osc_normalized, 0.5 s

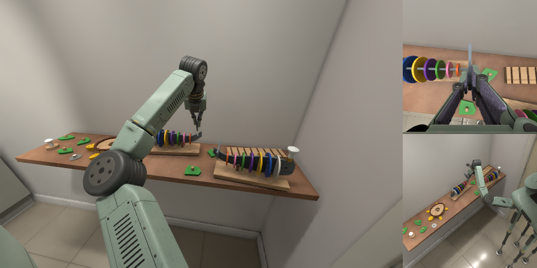R 727 355 189, 39 20 -90, 45 -89 0, 5. Base. Head 30 28. Camera 235 46 426, 77 45 -46, 50 -86 0

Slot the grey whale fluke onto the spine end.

[-0.005, 0.008, -0.155, 0.000, 0.001, -0.014, 1.00, 0.000, 0.000, 0.000, 0.000, 0.000]
